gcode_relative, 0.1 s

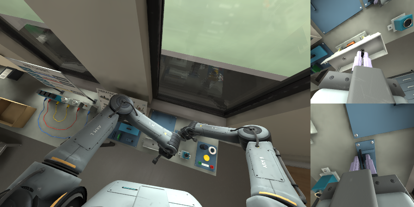R 311 -202 16, 0 0 -100, 99 -15 0, 22. L 196 -54 170, 1 0 -100, -73 -69 -1, 9. Base. Head 8 69. Camera 215 8 967, 36 5 -93, 14 -99 0

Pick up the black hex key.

T1 G91 G1 X0.0 Y0.0 Z0.0 A0.0 B0.0 C0.0 S0.0
T2 G91 G1 X0.3 Y0.5 Z-4.2 A0.0 B0.0 C0.0 S0.5
